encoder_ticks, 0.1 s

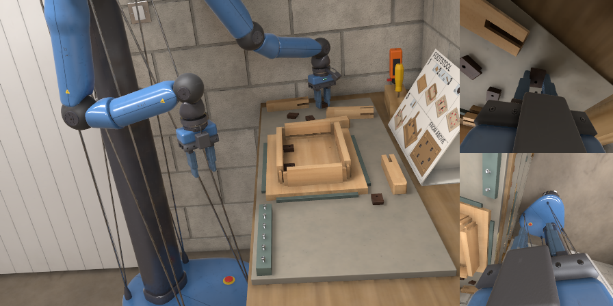R joints -20 -18 124 0 -106 50, 306 -134 167, 0 0 -100, -50 -87 0, 40. L joints 65 24 51 0 -76 78, 282 652 41, 0 0 -100, 60 80 0, 27. Torso joints 831. Base. Camera 1050 -967 753, -55 71 -44, 82 56 -13
1821,1843,3457,2047,847,2615,40,2789,2323,2633,2046,1188,2933,27,831,0,0,2048

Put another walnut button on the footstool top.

1822,1842,3458,2047,847,2614,40,2789,2293,2766,2046,1086,2930,0,831,0,0,2048
